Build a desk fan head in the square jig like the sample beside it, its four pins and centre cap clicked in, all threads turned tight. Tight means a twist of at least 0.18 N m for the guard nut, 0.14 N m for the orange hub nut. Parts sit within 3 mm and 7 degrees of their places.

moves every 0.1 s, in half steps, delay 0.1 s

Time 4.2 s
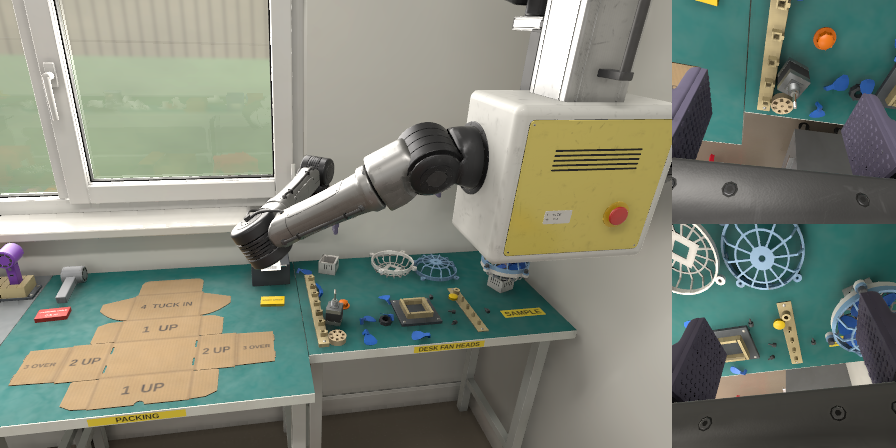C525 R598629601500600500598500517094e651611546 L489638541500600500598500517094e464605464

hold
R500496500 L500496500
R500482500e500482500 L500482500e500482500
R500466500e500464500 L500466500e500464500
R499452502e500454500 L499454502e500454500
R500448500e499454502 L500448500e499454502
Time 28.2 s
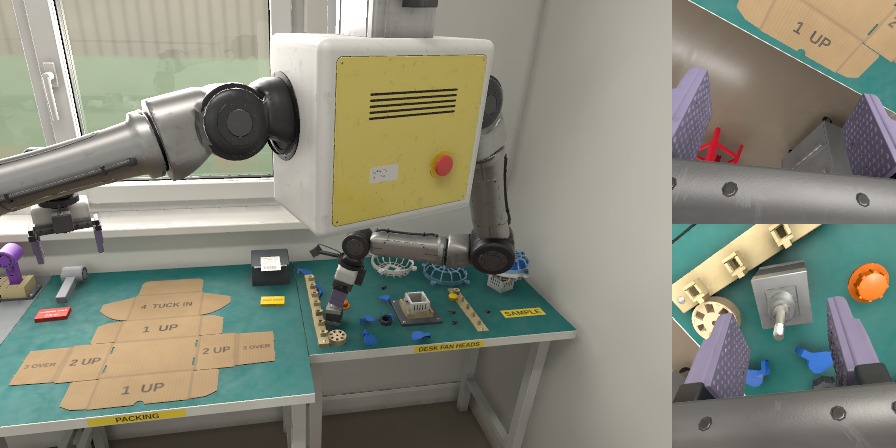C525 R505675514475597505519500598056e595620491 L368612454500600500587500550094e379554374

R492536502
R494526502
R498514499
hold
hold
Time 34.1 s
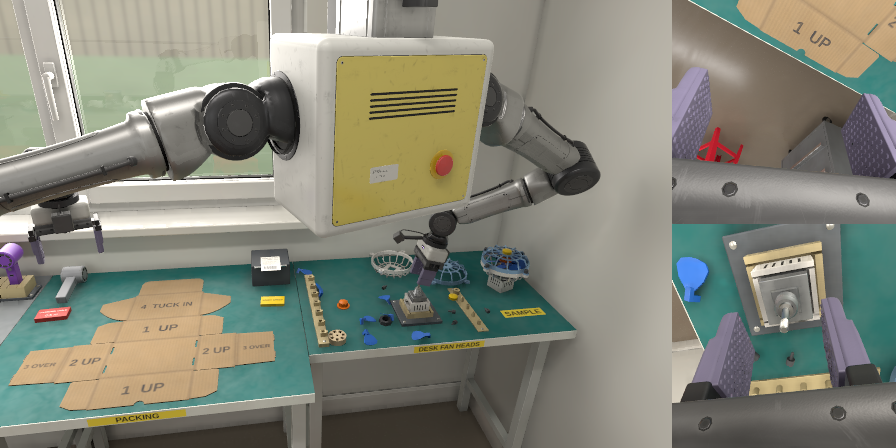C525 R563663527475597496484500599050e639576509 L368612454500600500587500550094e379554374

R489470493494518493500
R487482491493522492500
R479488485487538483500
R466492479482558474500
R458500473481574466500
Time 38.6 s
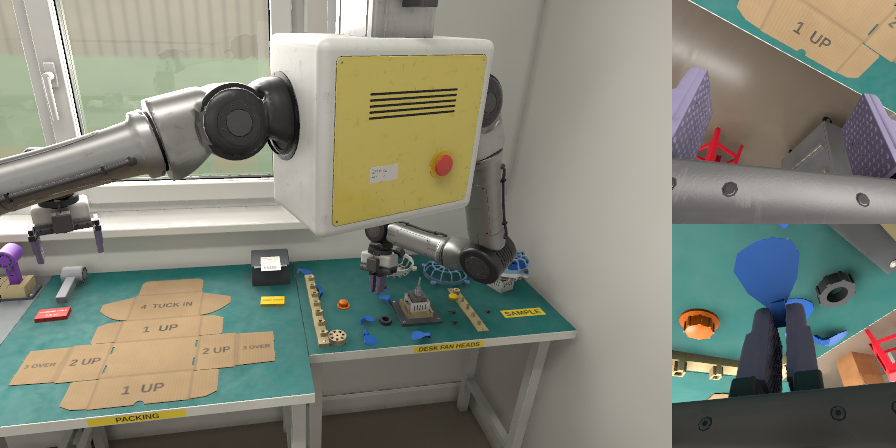C525 R533679532495596472579487441008e589624485 L368612454500600500587500550094e379554374

R467500556488584493500
R467500556485584492500
R467498556483584491500e432504523
R467498556479582492500
R469502555477580492500
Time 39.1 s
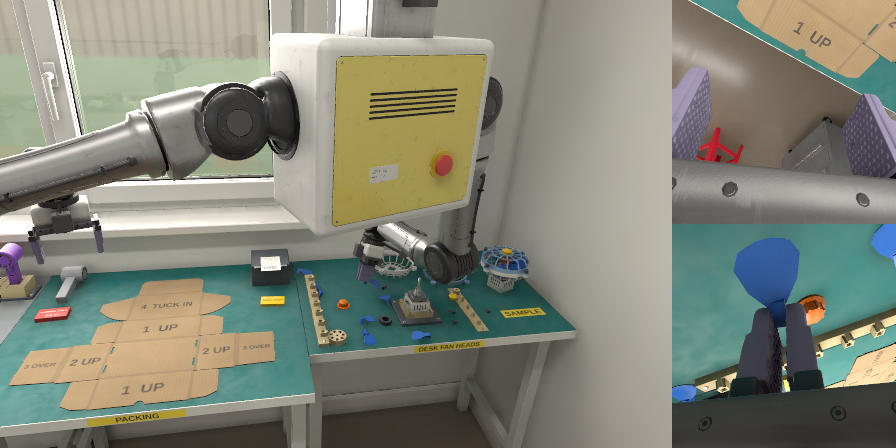C525 R524679547478593470512472405008e569627488 L368612454500600500587500550094e379554374

R470516553476574490500
R473528548476568490500
R481530533482548495500
R489524518489528497500
R496514507495514497500
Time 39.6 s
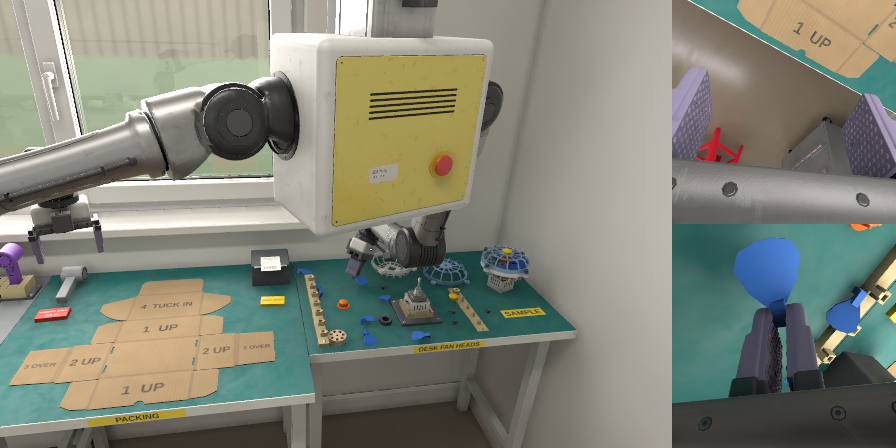C525 R516684561464588469452454425008e553624498 L368612454500600500587500550094e379554374

R499504504
hold
hold
hold
hold
R502514499501502502500
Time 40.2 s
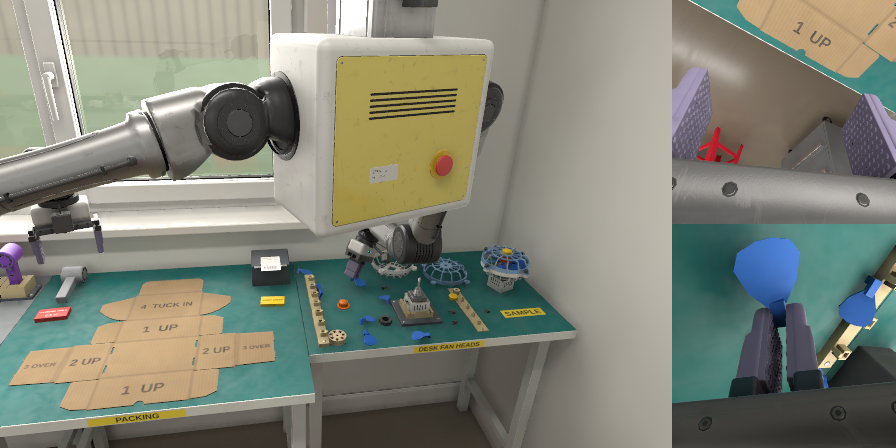C525 R516685562463588469447453429008e552624500 L368612454500600500587500550094e379554374

R502526499501504502500
R502526499
R500520500
R499512502
hold
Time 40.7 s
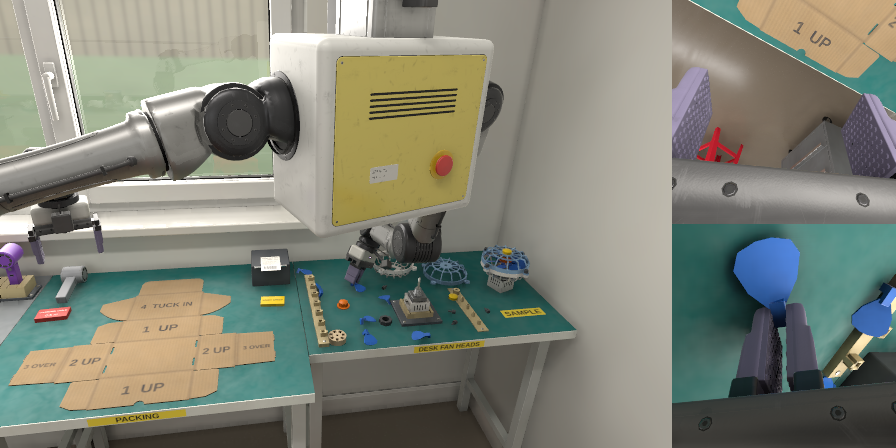C525 R516691562462587470446452430008e552623501 L368612454500600500587500550094e379554374

R500500500
hold
R499500498500500500508
hold
hold
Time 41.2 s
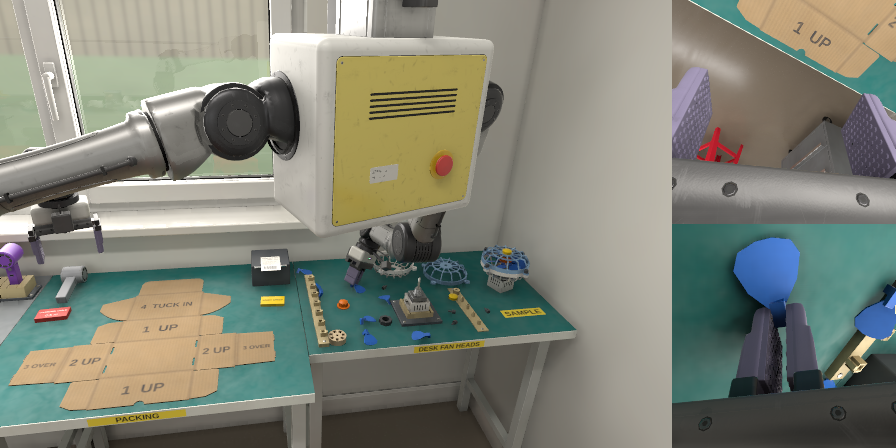C525 R516691562462587470446453430008e552623501 L368612454500600500587500550094e379554374

hold
hold
hold
R507480504
R522462504502496501524
R555468496511482503500
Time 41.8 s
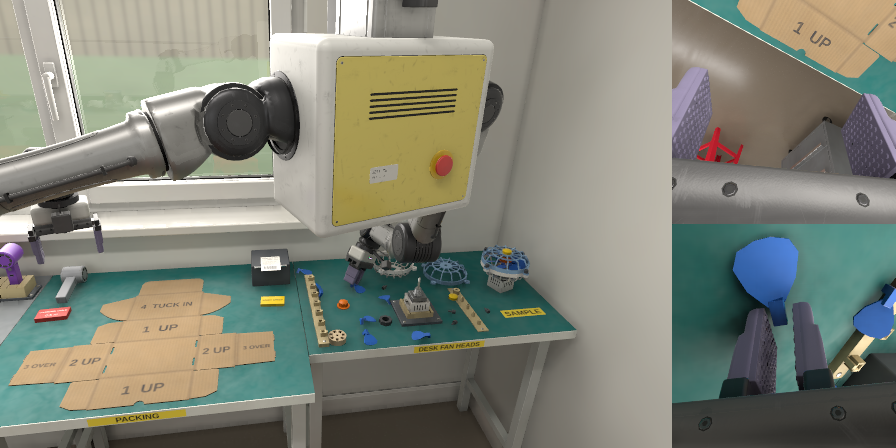C525 R516690562462587470447453430016e552623500 L368612454500600500587500550094e379554374

R589484484520470504500
R608490476523462506500e591512456
R616490475525460505500e600506457
R616490477525458505500
R616490475524458503500
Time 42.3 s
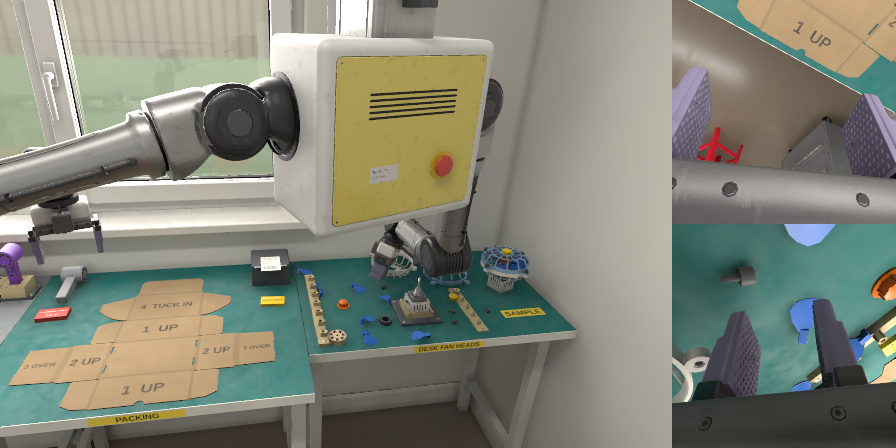C525 R539684558466591476470465411040e571626490 L368612454500600500587500550094e379554374

R616490475524458503500
R616490475524456503500
R616492475523456501500
R615492478521458500500
R606490478518460499500
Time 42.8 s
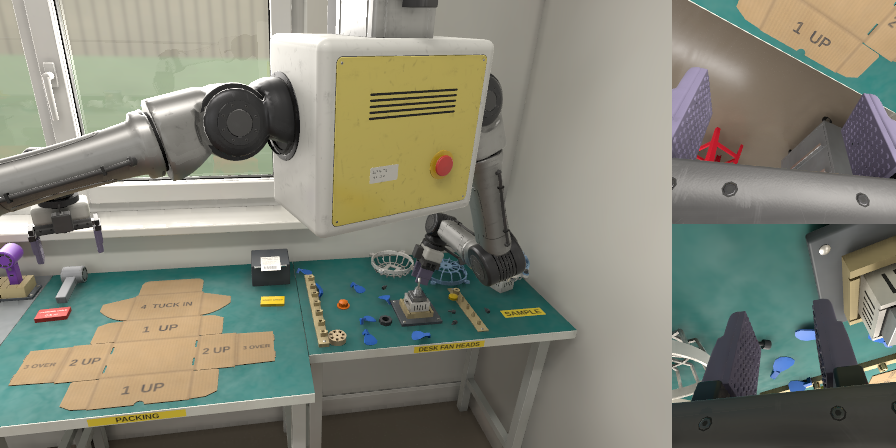C525 R571681551472595485510487401040e597622479 L368612454500600500587500550094e379554374

R593490482518464499500
R569494486512472498500
R543498491508482500500
R520500496
hold
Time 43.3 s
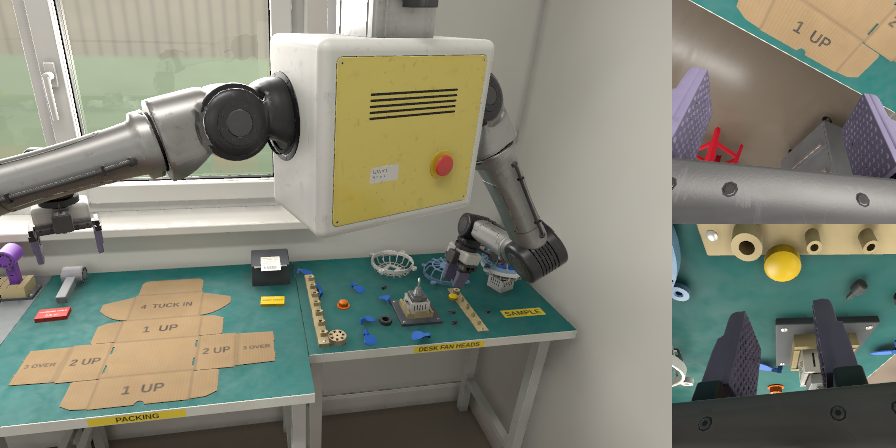C525 R593679547476597491538501408040e613614472 L368612454500600500587500550094e379554374

hold
hold
R496518499
R493538498
R493544496500502500500
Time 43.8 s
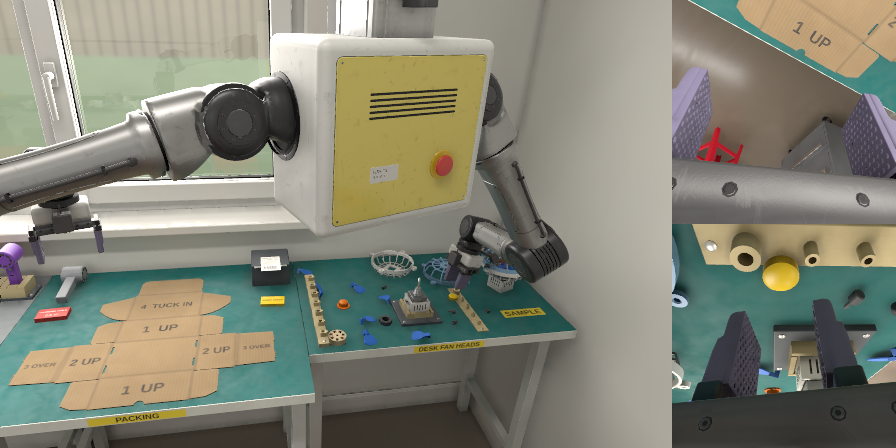C525 R593682546476597491539501408040e612614472 L368612454500600500587500550094e379554374

R493542496
R493536498
R495526497
R496512499
hold
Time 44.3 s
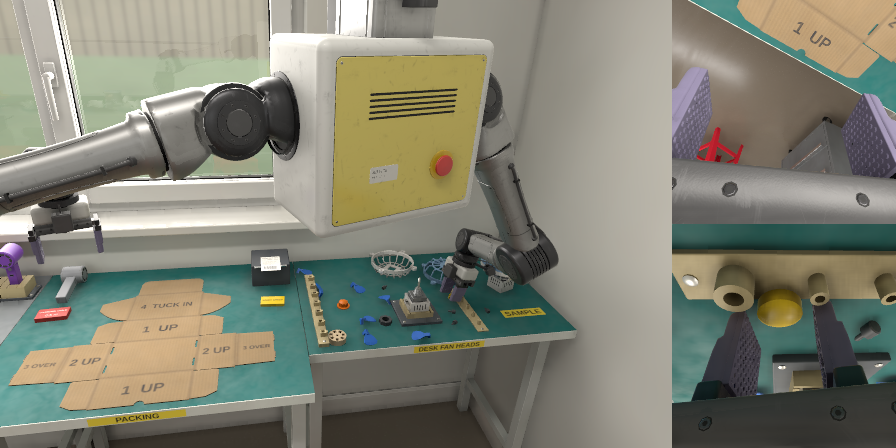C525 R592691545476597491538501407040e608616474 L368612454500600500587500550094e379554374

R500500500
R502500499500500500479
hold
R500500500
hold
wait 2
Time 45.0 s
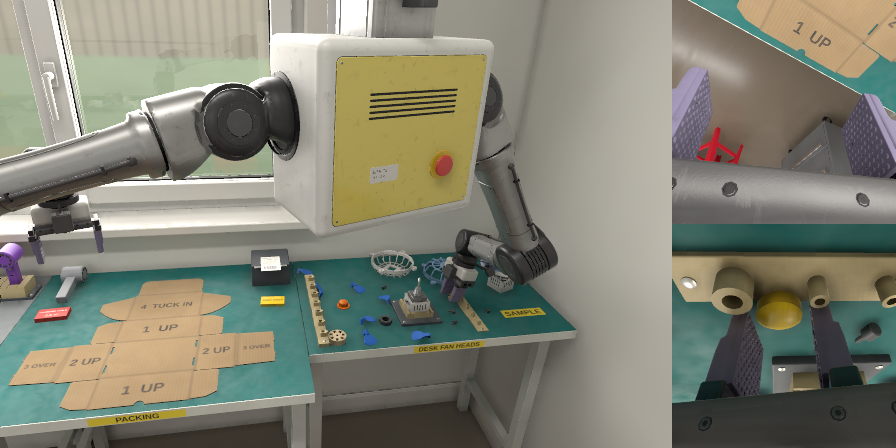C525 R591691545476597491538501408032e608617474 L368612454500600500587500550094e379554374

hold
hold
hold
R500500500500500500490
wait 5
R501484502
R499468502
R497472505
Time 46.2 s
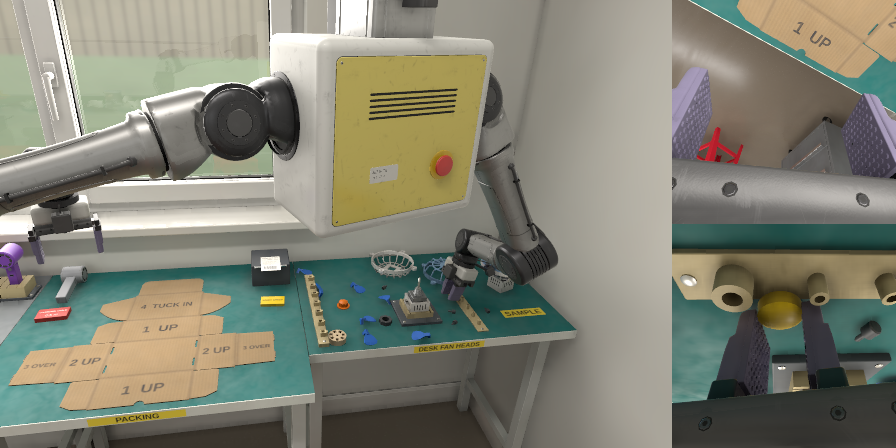C525 R591690545476597491538501408026e608616473 L368612454500600500587500550094e379554374

R491484511
R478492532500496500500
R466496548498494501500
R468498547498494501500
R477500536500496500500
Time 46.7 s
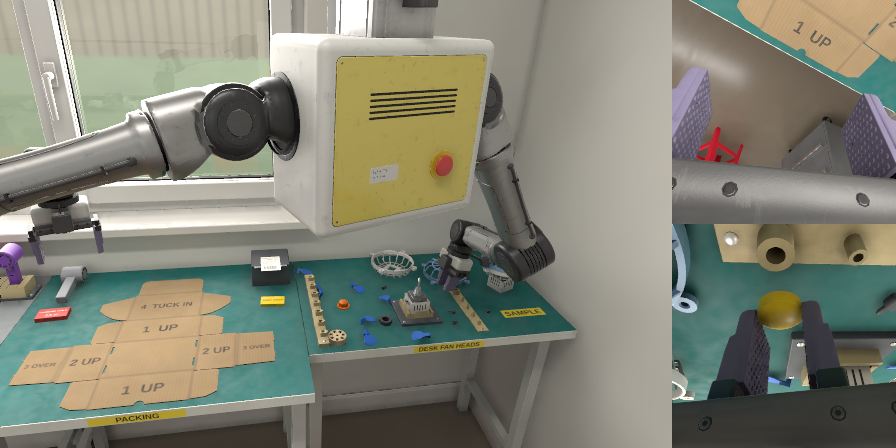C525 R587686552476597490540500408026e607617479 L368612454500600500587500550094e379554374

R488500516500498500500
hold
R500500500
hold
R500502500
R500514500
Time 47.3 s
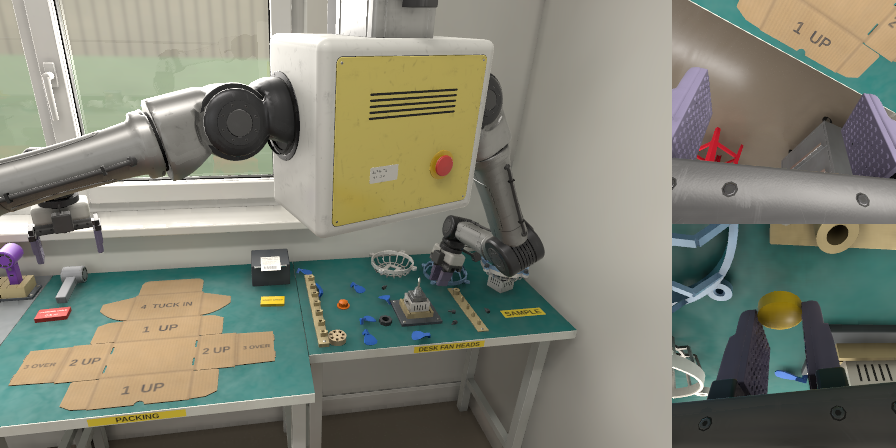C525 R584686557476597489542500409026e605617484 L368612454500600500587500550094e379554374

R500526500
R500526500
R500520500
R500512500
hold
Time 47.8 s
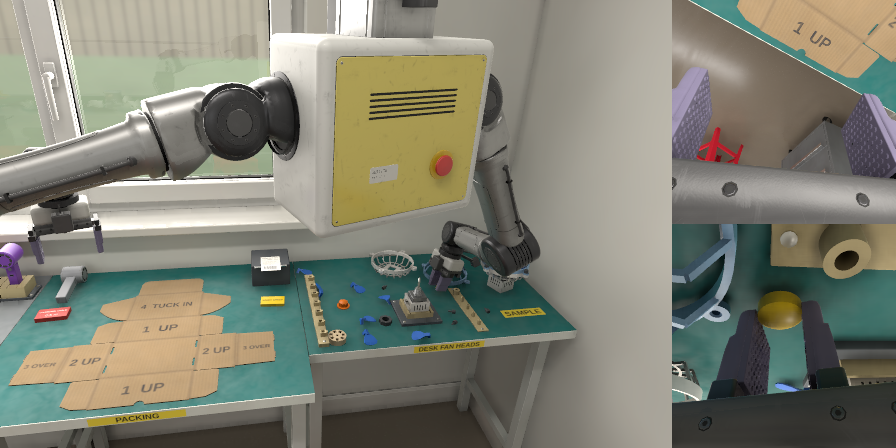C525 R584691557476597489542500409026e603618485 L368612454500600500587500550094e379554374

hold
R501500502500500500510
R501500502500500500508
hold
hold
hold
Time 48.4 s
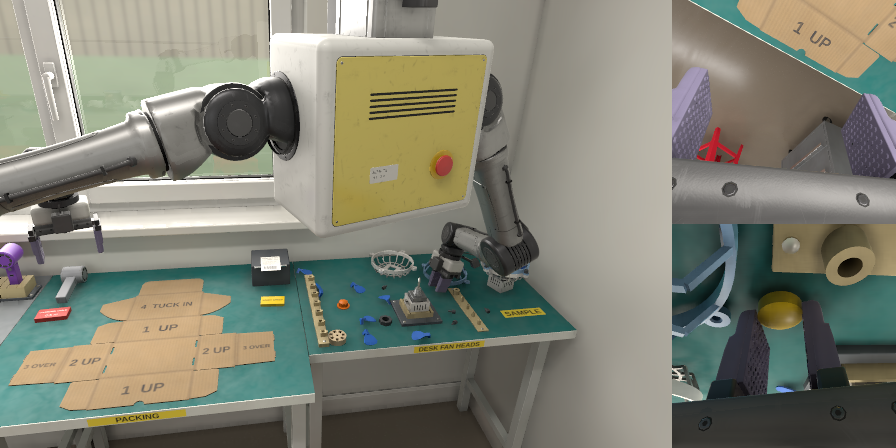C525 R584691557476597489542500409031e603618485 L368612454500600500587500550094e379554374

hold
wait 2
R498480501
R493462504501502498486
R468460518503508491500
R439466533504514484500
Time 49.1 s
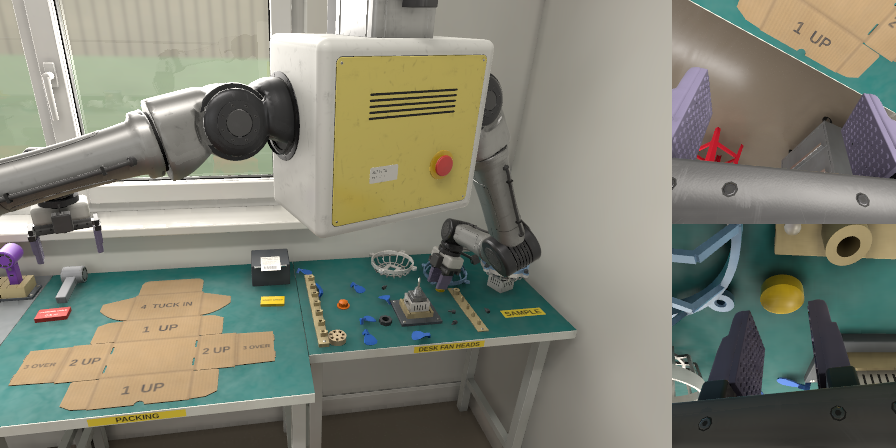C525 R583687557477597490541500409034e604618485 L368612454500600500587500550094e379554374

R418466546504518480500
R414468549506518479500
R420470545507518481500
R428474538507516483500
R448480528505510488500e465502529
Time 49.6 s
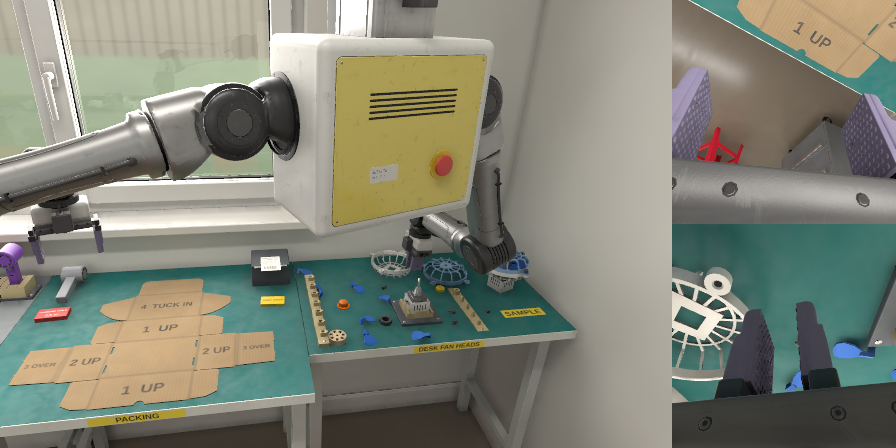C525 R564678568493600497527499404020e591622492 L368612454500600500587500550094e379554374

R468488518504506493500
R490494509501504496500
R496500501
hold
hold
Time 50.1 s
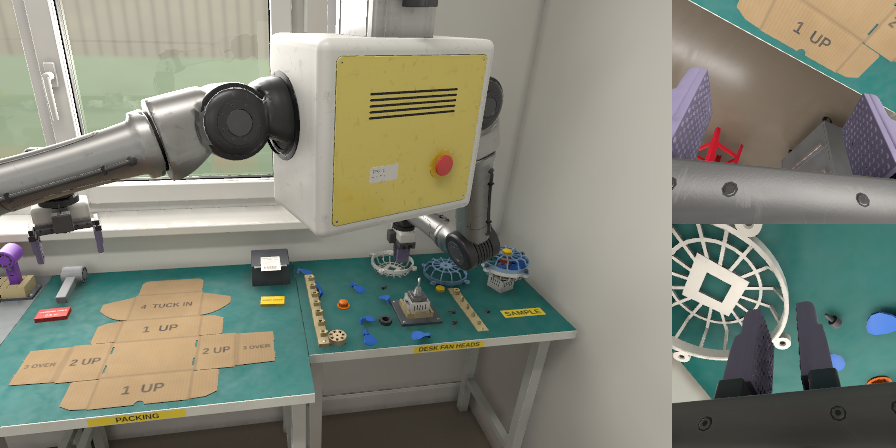C525 R556675573500600500521500402020e585622497 L368612454500600500587500550094e379554374

R500518500
R500538500
R500546500
R500544500
R500536500
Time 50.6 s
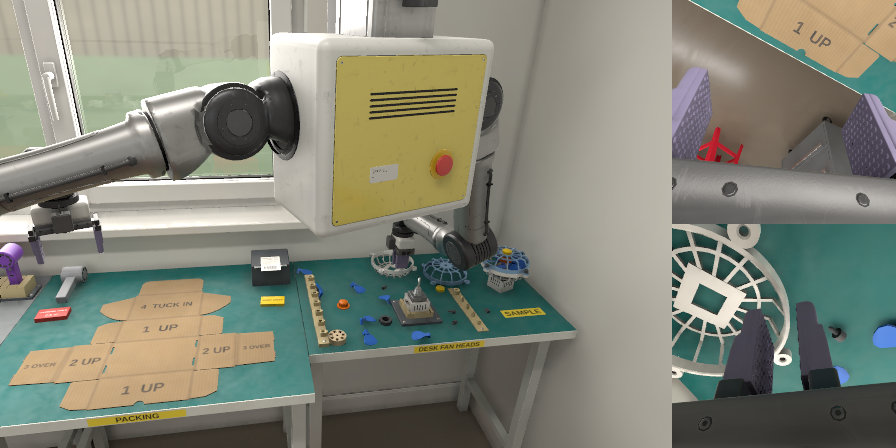C525 R556682573500600500521500402020e584622498 L368612454500600500587500550094e379554374

R499526498
R499514498
hold
hold
R501500502500500500480
hold
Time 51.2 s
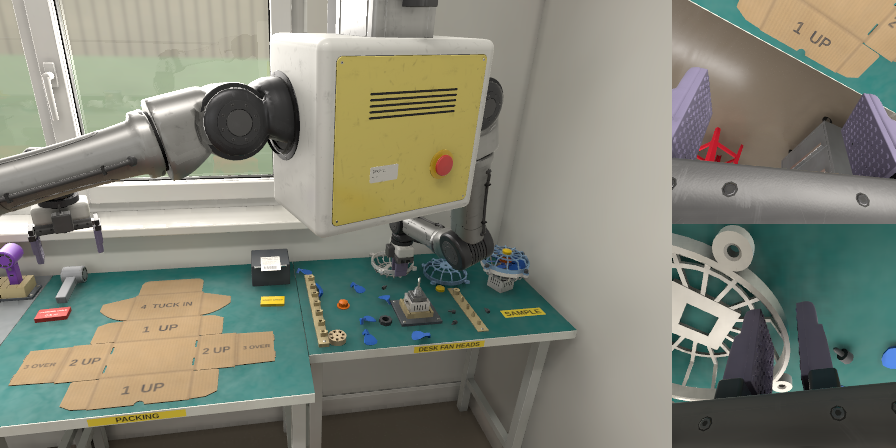C525 R555688573500600500521500402020e582623498 L368612454500600500587500550094e379554374

hold
hold
hold
hold
hold
hold
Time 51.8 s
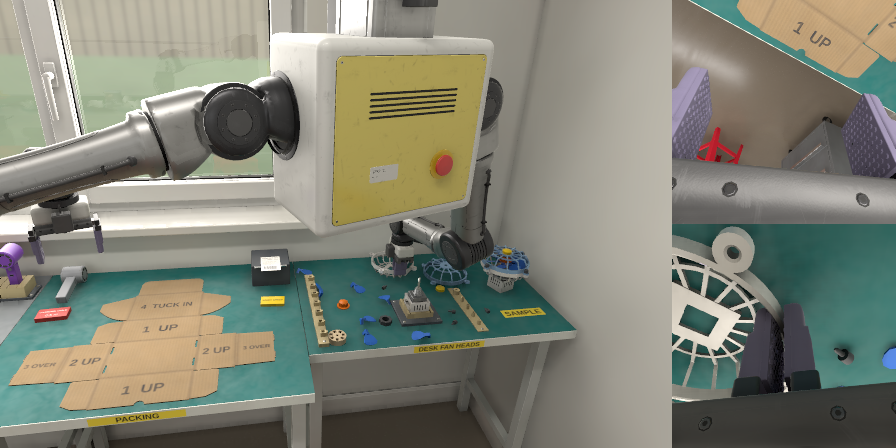C525 R555688573500600500521500402005e582623498 L368612454500600500587500550094e379554374

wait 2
R501480498
R503456495500498500500
R507434483500492500500
R513420467500486500500
R519408452500482500500e558492464
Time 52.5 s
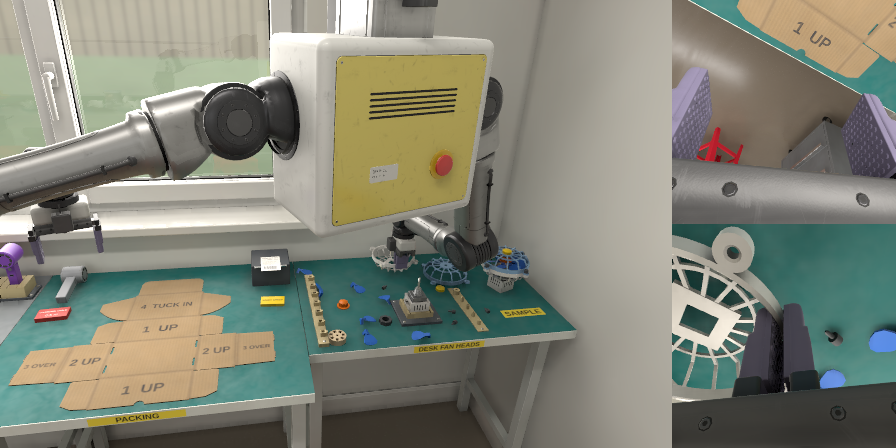C525 R556679571500600500523500403005e585622496 L368612454500600500587500550094e379554374

R523402443500478500500e566486463
R527408431500474500500
R532422419498470501500
R536446406498464501500
R540468396498458501500
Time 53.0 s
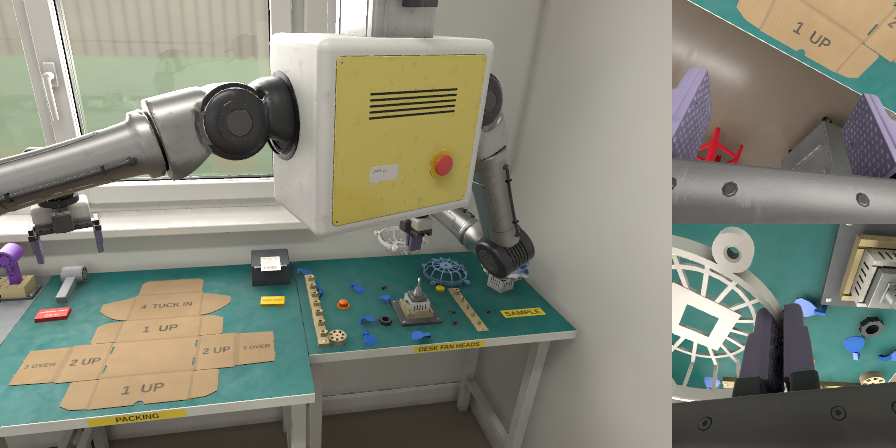C525 R563655555500600501544501410005e602619483 L368612454500600500587500550094e379554374

R544486391500456500500
R544498389500458500500
R540510396500460500500e571436418
R535522410500466500500e558438430
R524542442499478498500
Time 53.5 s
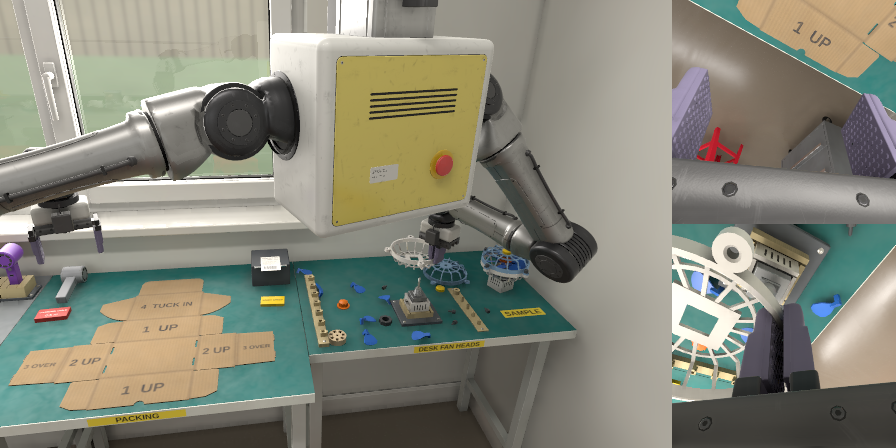C525 R574651526500600501575501434005e623605460 L368612454500600500587500550094e379554374

R511556474498490501500
R500554492
R499540498
R500522500
hold
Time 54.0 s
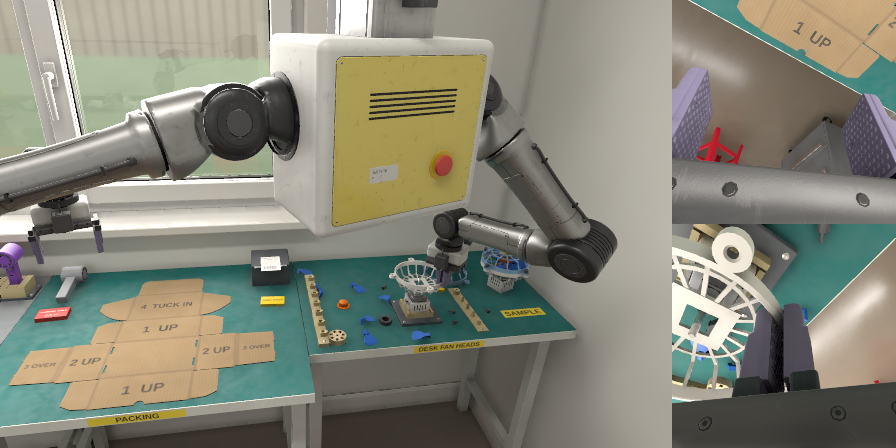C525 R577664517500600500582500442005e625602453 L368612454500600500587500550094e379554374

hold
hold
R500512500
R500524500
R499526498
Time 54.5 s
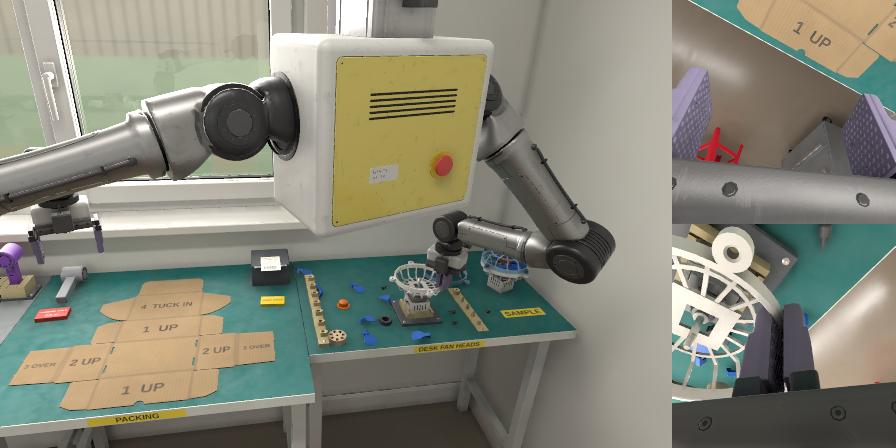C525 R577666518500600500582500442005e624602453 L368612454500600500587500550094e379554374

R498520499
R500516500
R501514502
hold
hold
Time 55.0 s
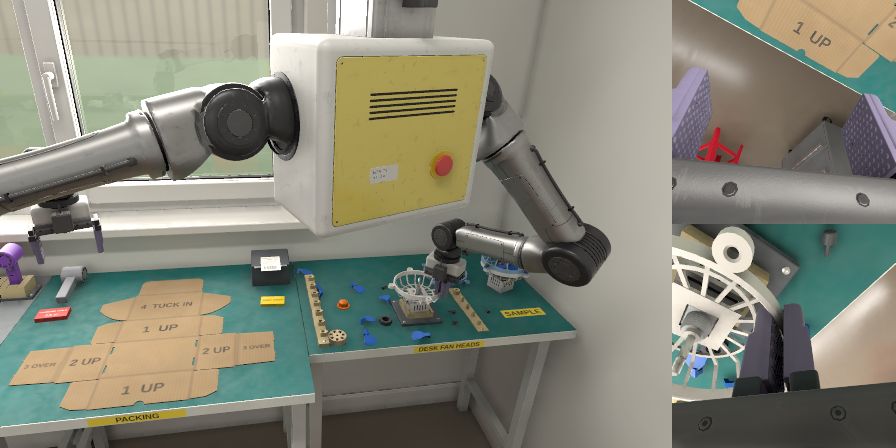C525 R577671518500600500582500442005e623604453 L368612454500600500587500550094e379554374

hold
R500500500500500500510
hold
hold
hold
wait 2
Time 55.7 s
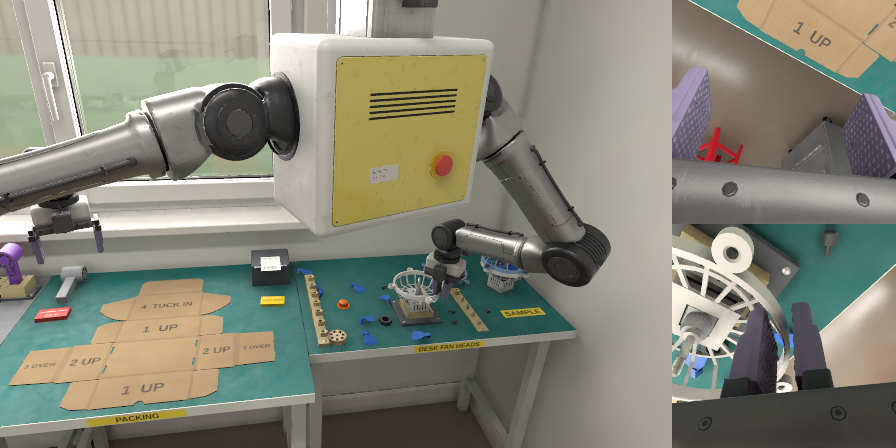C525 R577671518500600500582500442015e623604453 L368612454500600500587500550094e379554374

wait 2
R500478500
R500458500500500500535
R502456499
R498466499
R487474498499506498500
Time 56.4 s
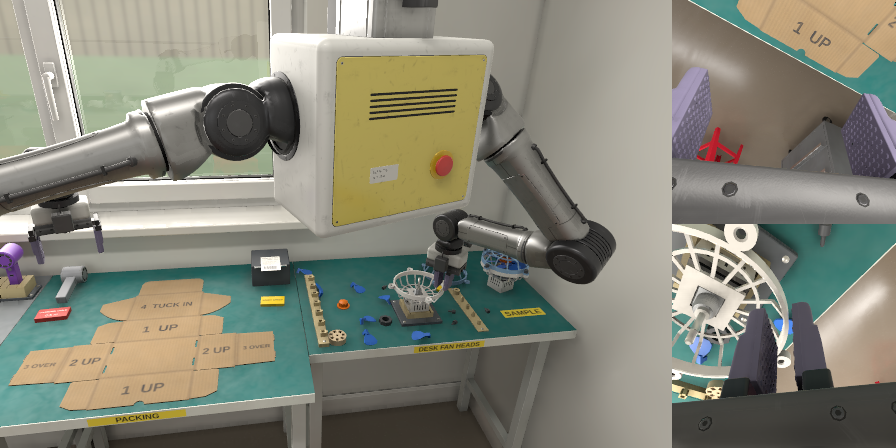C525 R577664517500600500582500442016e624602453 L368612454500600500587500550094e379554374

R470480497501514496500
R436490494504526493500
R408498492507538488500
R388500490508548485500e383570493
R382504490512550484500e370564493
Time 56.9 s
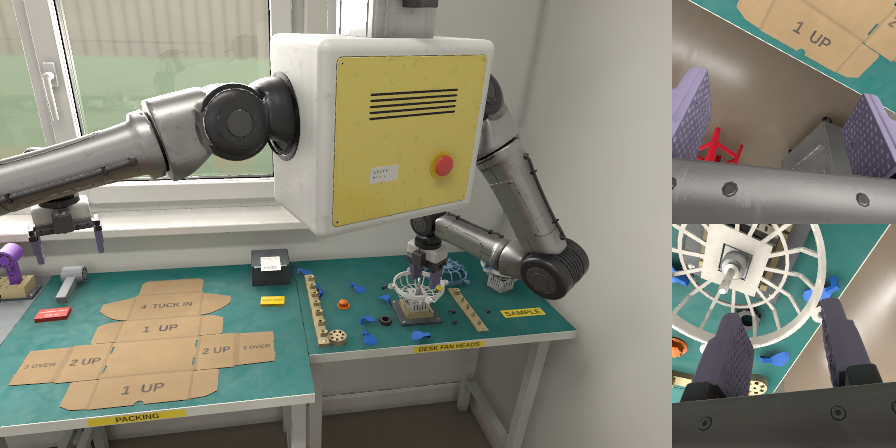C525 R561660516507600503566497425050e612611452 L368612454500600500587500550094e379554374

R388520490516548478500e368552492
R401540490519544471500e375538494
R436564494521528465500e409524504
R473580500519512461500e443516513
R498568501515504468500e469510514
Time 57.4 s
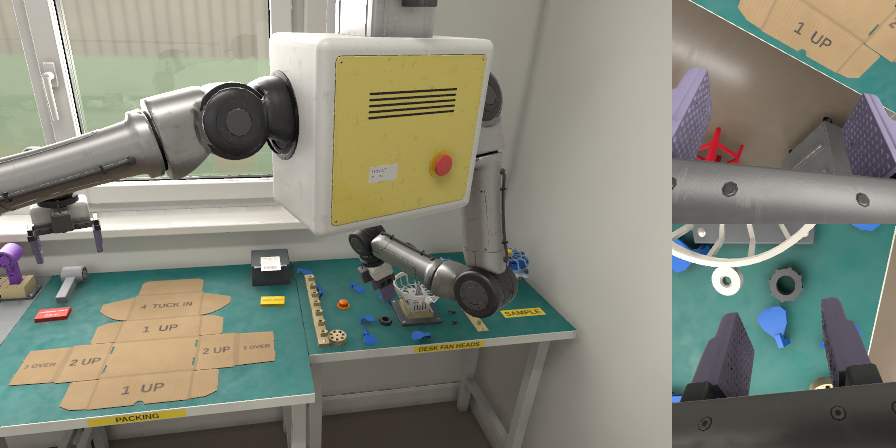C525 R536671514535593512534499406050e580623451 L368612454500600500587500550094e379554374

R504544501509500481500
R502522501503500491500
hold
hold
hold
hold
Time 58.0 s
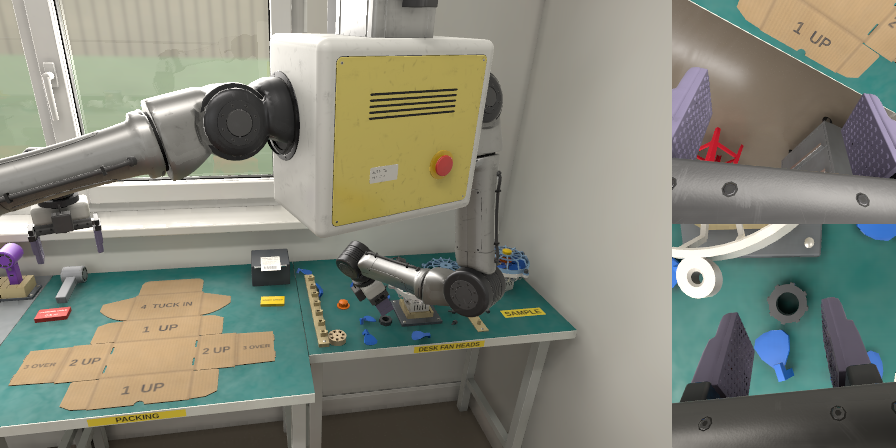C525 R537680514547586516533500406050e575625453 L368612454500600500587500550094e379554374

R507518502
R511536503
R514542504
R514538506
R512532507
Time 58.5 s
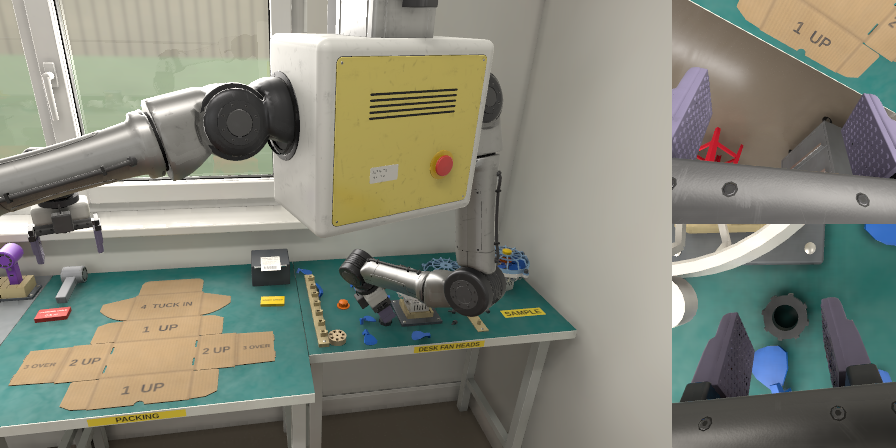C525 R539687515547587516533500406050e575625454 L368612454500600500587500550094e379554374

R511524503
R506512500
hold
hold
R501500502500500500477
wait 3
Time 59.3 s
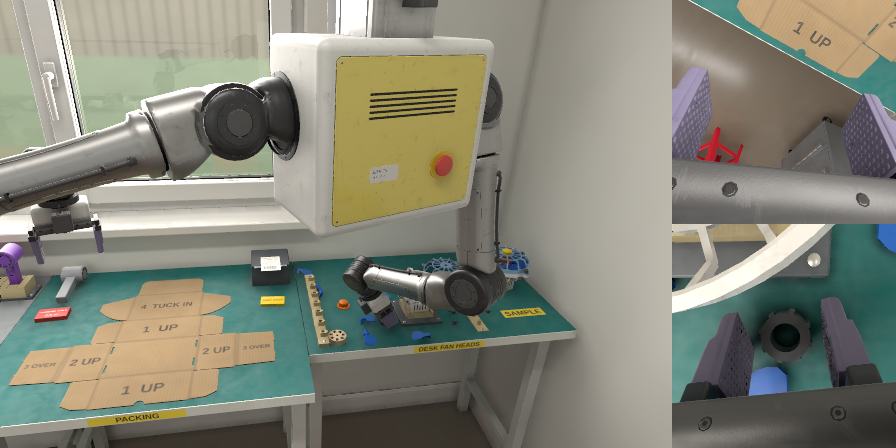C525 R541691516547587516533500406050e576625455 L368612454500600500587500550094e379554374

hold
hold
hold
hold
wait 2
R495480497e506498500
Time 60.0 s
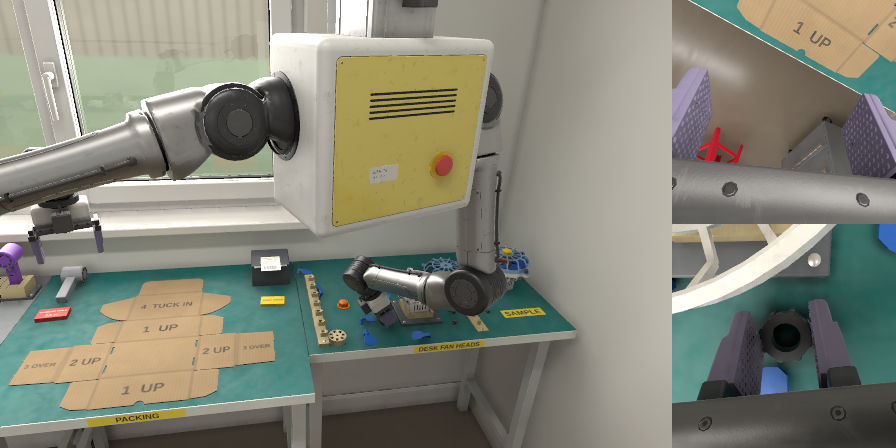C525 R541691516547587516533500406035e576625455 L368612454500600500587500550094e379554374

R488460493
R478446488
R468432483
R478412488500498500500
R495396497498494501500e489494470
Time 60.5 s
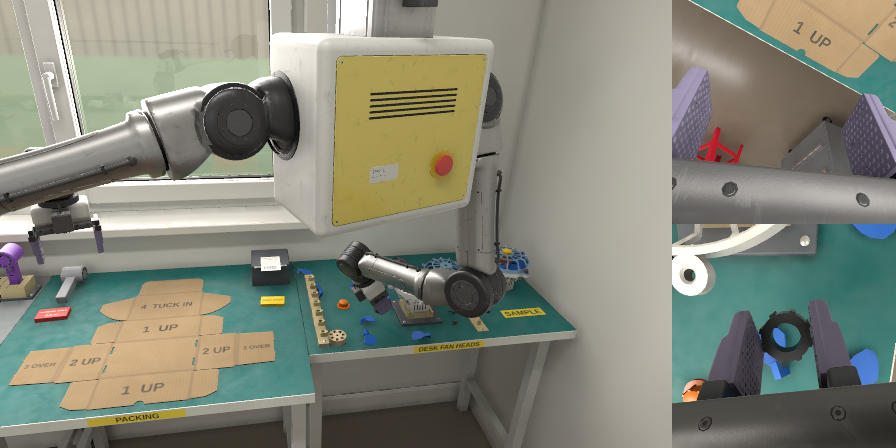C525 R536677513547587516533500406035e575625452 L368612454500600500587500550094e379554374

R517394509495478504500e494490458
R530406518493460506500e511488459
R545440526492440509500e561486486
R556474533494428508500e612480518
R562492538498422507500e642468534
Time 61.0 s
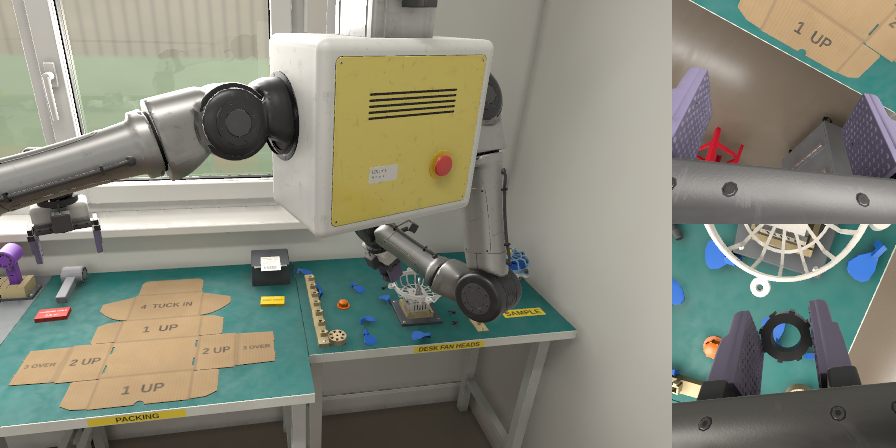C525 R542655517533591526564498423035e579622445 L368612454500600500587500550094e379554374

R559498537502420506500e649454543
R554498534505422503500e649438549
R554500534510424499500
R551510531513430496500
R543522525513440496500
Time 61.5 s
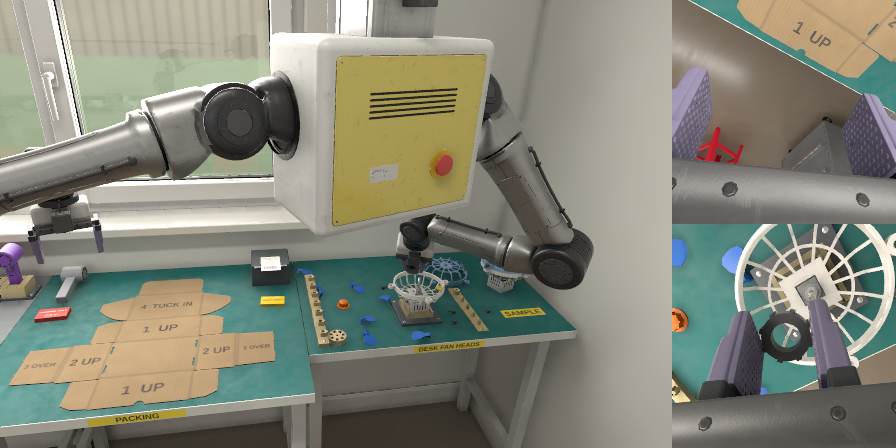C525 R558654527505589545599501486035e618608457 L368612454500600500587500550094e379554374

R523540514508464500500
R508556506
R498554499500500500500
R498540499
R500520500
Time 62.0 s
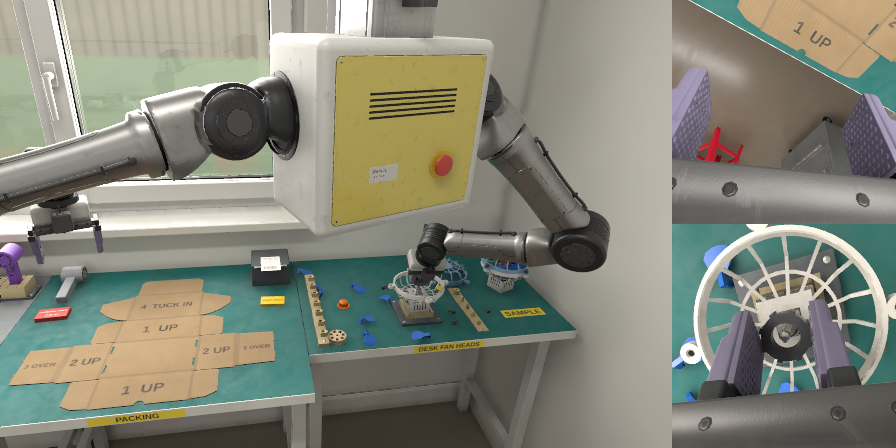C525 R562666529496587550600500508035e629600462 L368612454500600500587500550094e379554374

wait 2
R500500500
R500502500
R500510500e500502506
R500518500
R501520502
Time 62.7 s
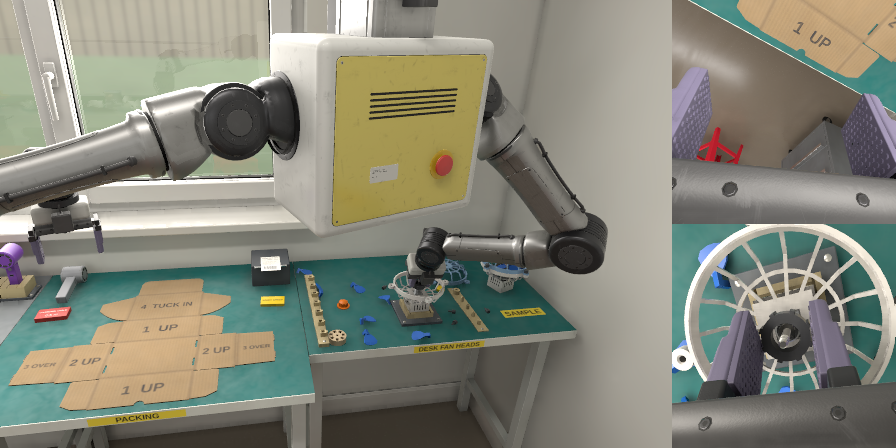C525 R562669529496587550600500508035e627601462 L368612454500600500587500550094e379554374

R500516500
R499508498
R500502500
hold
hold
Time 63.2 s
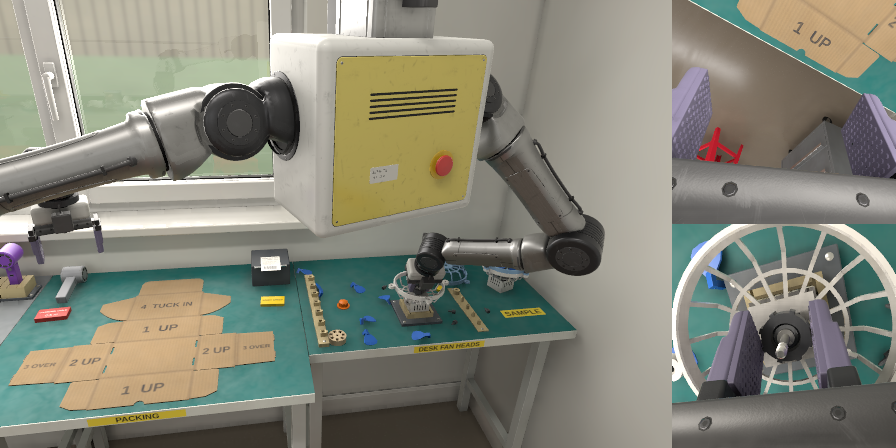C525 R563672529496587550600500508035e626602462 L368612454500600500587500550094e379554374

R500502500500522500500
R502502499500548500500
R502502499500574500500e409554440
R504502499500588500500
R504502499500580500500
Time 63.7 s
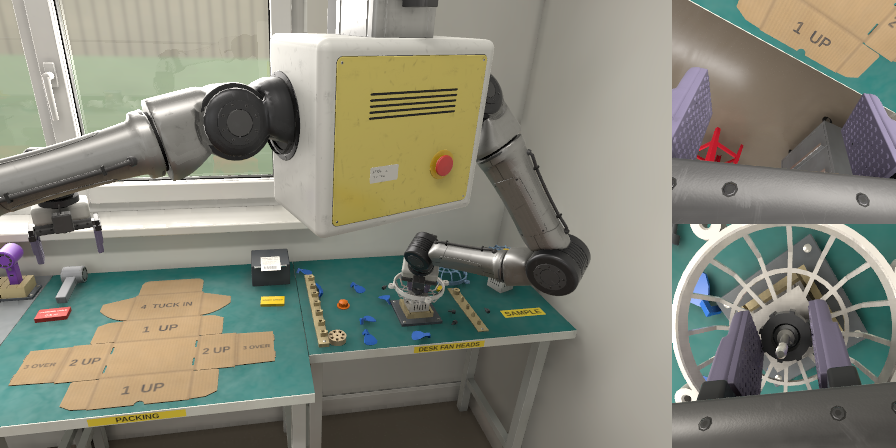C525 R563672529516587547595500468035e615610453 L368612454500600500587500550094e379554374

R501502498500560500500
R499502498500534500500e456518492
hold
hold
hold
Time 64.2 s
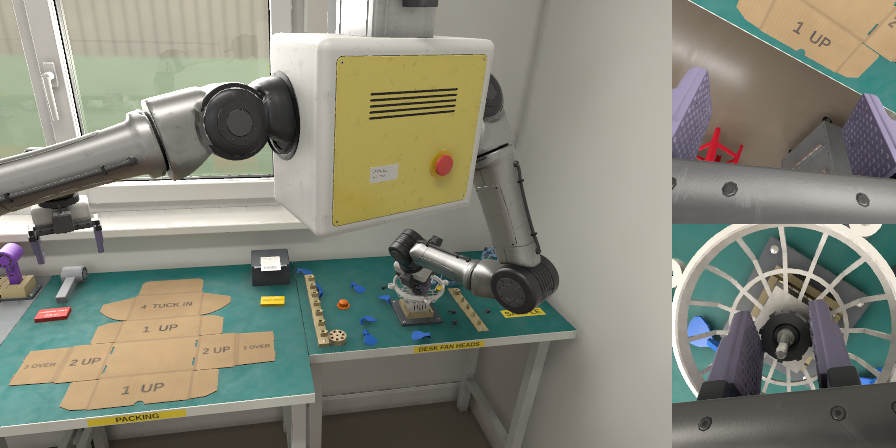C525 R564672529533586538576500435035e597617447 L368612454500600500587500550094e379554374

R500502500500500500510
hold
hold
hold
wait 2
R500500500497500503500
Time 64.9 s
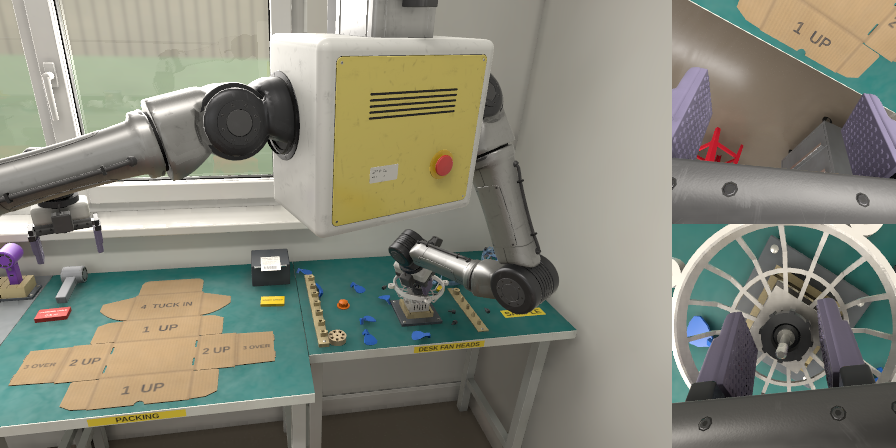C525 R564672529533586538576500435045e597617447 L368612454500600500587500550094e379554374

R498504499484500515500
R497506497467500529500
R497510497449492538500
R496510495442478543500
R497504497458444527500
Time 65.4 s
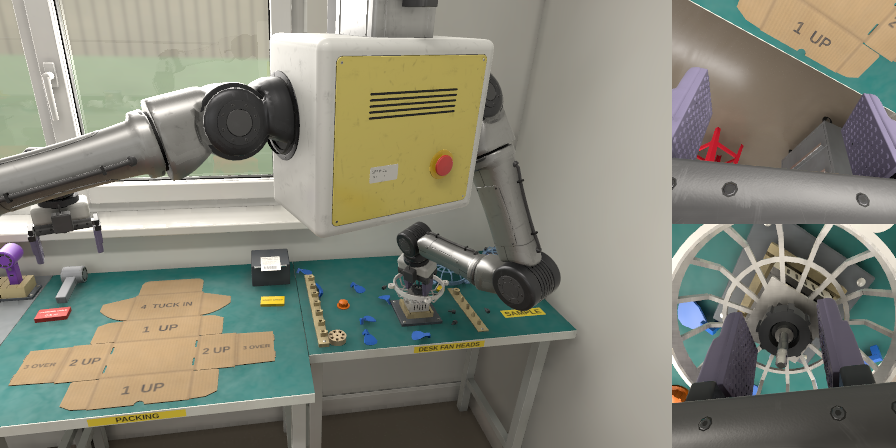C525 R563674528515597517578499437045e600618452 L368612454500600500587500550094e379554374

R498500499482410510500
R500500500496394501500e581460576
R500500500500392500500
R502500499500392500500
R500502500500392500500
